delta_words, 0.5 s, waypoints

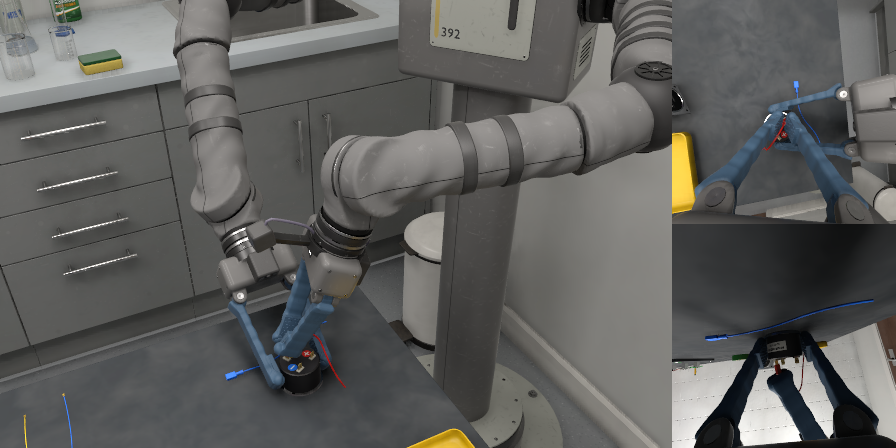R -66 626 624, 40 57 -72, 87 0 48, 50. L -76 579 619, -40 92 -3, -18 -5 98, 3. Camera 647, -2 55 84, 100 3 0

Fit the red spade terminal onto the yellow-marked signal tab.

R right 1 down 16 away 2 tipaway 1 close 10 L left 6 down 18 away 5 tipnear 4 tipright 6 close 3
